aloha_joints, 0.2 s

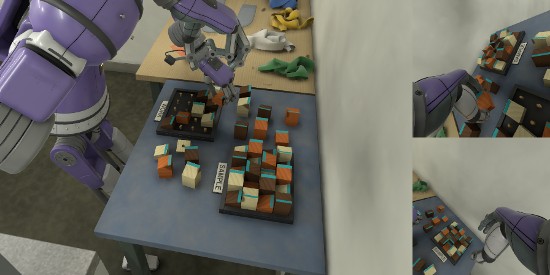R joints 152 86 -97 132 -87 93 -134, 335 -299 410, 0 0 -100, 100 0 0, 51, tips 15 14 124, 24 80 126, 6 80 125, -10 40 66. L joints 95 26 -107 125 32 -74 68, 379 -21 113, 15 18 -97, -76 65 0, 33, tips 15 -22 124, 24 -70 125, 7 -71 125, -10 -43 56. Torso joints 515. Base. Camera 298 -804 730, 3 70 -71, 100 -5 -1
[1.664, 0.446, -1.864, 2.190, 0.562, -1.296, 1.180, 0.34, 0.015, -0.022, 0.124, 0.024, -0.070, 0.125, 0.007, -0.071, 0.125, -0.010, -0.043, 0.056, 2.645, 1.498, -1.692, 2.300, -1.513, 1.615, -2.338, 0.53, 0.015, 0.014, 0.124, 0.024, 0.080, 0.126, 0.006, 0.080, 0.125, -0.010, 0.040, 0.066, 0.515, 0.000, 0.000, 0.000]

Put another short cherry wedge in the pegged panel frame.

[1.555, 0.205, -1.812, 2.232, 0.577, -1.775, 1.559, 0.18, 0.017, -0.046, 0.118, 0.022, -0.057, 0.122, 0.006, -0.060, 0.122, -0.010, -0.043, 0.055, 2.649, 1.497, -1.689, 2.301, -1.510, 1.617, -2.337, 0.53, 0.015, 0.014, 0.124, 0.024, 0.080, 0.126, 0.006, 0.080, 0.125, -0.010, 0.040, 0.066, 0.514, 0.000, 0.000, 0.000]
